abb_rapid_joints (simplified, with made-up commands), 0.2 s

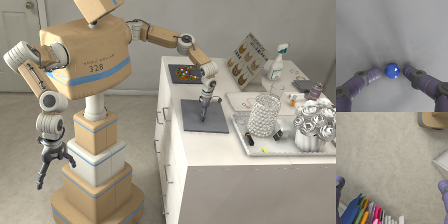R joints -47 138 11 80 -49 38 30, 405 -526 176, 0 0 -100, 0 100 0, 126, tips 0 -74 146, 0 74 147. L joints 87 28 -113 50 -68 13 -119, 485 371 27, 0 0 -100, 58 -82 0, 28, tips 0 23 146, 0 -22 146. Torso joints 622. Base. Camera 1188 -994 1071, -47 68 -56, 78 62 9
T_ROB_R: MoveAbsJ [-46.6,137.6,11.2,79.6,-48.6,37.7,29.6], v10, fine, tool0;
T_ROB_R: g_MoveTo 126.1;
T_ROB_R: Set_thumb [0.0,-74.4,146.1];
T_ROB_R: Set_index [0.0,73.6,146.7];
T_ROB_L: MoveAbsJ [86.8,28.5,-113.5,50.4,-68.0,13.3,-119.4], v10, fine, tool0;
T_ROB_L: g_MoveTo 28.1;
T_ROB_L: Set_thumb [0.0,22.9,145.9];
T_ROB_L: Set_index [0.0,-21.8,146.2];
Set_torso [622.2];
Set_base [0.0,0.0,0.0];

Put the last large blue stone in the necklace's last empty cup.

T_ROB_L: MoveAbsJ [86.6,28.5,-113.5,50.5,-68.0,13.2,-119.4], v10, fine, tool0;
T_ROB_L: g_MoveTo 29.4;
T_ROB_L: Set_thumb [0.0,23.2,146.1];
T_ROB_L: Set_index [0.0,-22.5,147.0];
